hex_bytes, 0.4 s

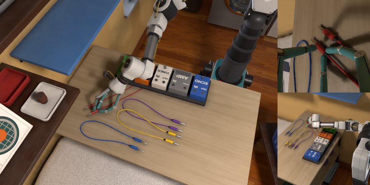R -224 1046 567, -62 69 -36, 60 72 35, 19, tips 0 -25 200, 10 6 200, -10 6 200. Base. Camera 1842, -2 84 53, 100 2 0

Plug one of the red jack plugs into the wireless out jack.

800800800800800800FC78008008007C37DA80083D7D9801800800800
